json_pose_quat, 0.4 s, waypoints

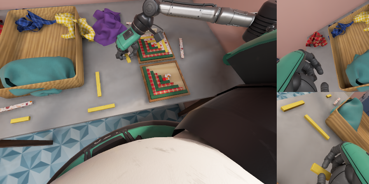R 441 -171 52, 1 -2 -100, 8 100 -2, 4, tips 18 33 106, 18 59 108, 7 45 63, -10 42 56, -22 41 51. L 467 314 302, 0 0 -100, -100 -1 0, 9, tips 18 -30 107, 18 -65 108, 7 -43 74, -10 -41 66, -21 -39 59. Base. Head -27 61. Camera 108 -30 493, 32 -23 -92, -46 -89 6
{"right": {"position": [0.441, -0.171, 0.052], "rotation": [0.005, 0.041, 0.999, -0.011], "gripper": 0.004, "thumb": [0.018, 0.033, 0.106], "index": [0.018, 0.059, 0.108], "middle": [0.007, 0.045, 0.063], "ring": [-0.010, 0.042, 0.056], "little": [-0.022, 0.041, 0.051]}, "left": {"position": [0.467, 0.314, 0.302], "rotation": [0.001, -0.710, 0.704, 0.000], "gripper": 0.009, "thumb": [0.018, -0.030, 0.107], "index": [0.018, -0.065, 0.108], "middle": [0.007, -0.043, 0.074], "ring": [-0.010, -0.041, 0.066], "little": [-0.021, -0.039, 0.059]}, "base": [0.000, 0.000, 0.000], "head": [-0.478, 1.058]}

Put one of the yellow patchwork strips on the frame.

{"right": {"position": [0.356, -0.258, 0.051], "rotation": [-0.002, 0.089, 0.996, -0.012], "gripper": 0.000, "thumb": [0.017, 0.038, 0.103], "index": [0.019, 0.053, 0.105], "middle": [0.007, 0.044, 0.063], "little": [-0.021, 0.041, 0.051]}, "left": {"position": [0.467, 0.314, 0.303], "rotation": [0.002, -0.710, 0.704, 0.000], "thumb": [0.018, -0.029, 0.107], "ring": [-0.010, -0.041, 0.067]}}
